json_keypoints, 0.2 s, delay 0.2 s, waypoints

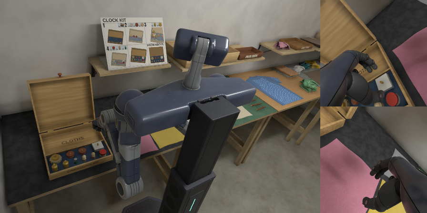R 367 -28 108, 0 0 -100, 99 12 0, 52, tips 15 13 125, 24 80 126, 7 80 125, -10 40 66, -21 39 60. L 339 216 150, 0 0 -100, -100 0 0, 51, tips 15 -14 124, 24 -80 125, 7 -80 125, -10 -40 67, -22 -39 60. Base. Camera -476 520 996, 64 -50 -59, -52 -84 15
{"right": {"points": [367.2, -28.4, 228.4, 331.6, -32.9, 108.4, 403.0, -24.0, 108.4], "thumb": [14.9, 13.4, 124.7], "index": [23.8, 80.4, 125.7], "middle": [6.6, 80.1, 125.5], "ring": [-9.7, 40.2, 65.8], "little": [-21.5, 39.0, 59.7]}, "left": {"points": [339.5, 215.9, 270.1, 303.9, 216.1, 150.1, 374.7, 216.0, 150.0], "thumb": [15.0, -14.1, 124.4], "index": [23.8, -79.6, 125.4], "middle": [6.6, -80.4, 125.4], "ring": [-10.0, -40.1, 66.7], "little": [-21.6, -38.9, 60.0]}, "base": [0.0, 0.0, 0.000]}

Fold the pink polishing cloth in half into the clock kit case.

{"right": {"points": [358.4, -74.1, 192.1, 324.6, -81.1, 71.6, 395.4, -66.6, 72.6], "thumb": [15.0, 13.1, 124.7], "index": [23.8, 80.6, 125.7], "middle": [6.5, 80.7, 125.4], "ring": [-9.7, 40.1, 65.8], "little": [-21.0, 39.1, 59.1]}, "left": {"points": [358.7, 146.5, 213.8, 325.2, 153.9, 93.3, 395.0, 138.2, 94.2], "thumb": [15.1, -13.6, 124.4], "index": [23.8, -80.4, 125.5], "middle": [6.8, -80.7, 125.4], "ring": [-9.7, -40.3, 66.1], "little": [-20.7, -39.0, 60.1]}, "base": [-0.1, 0.0, -0.001]}
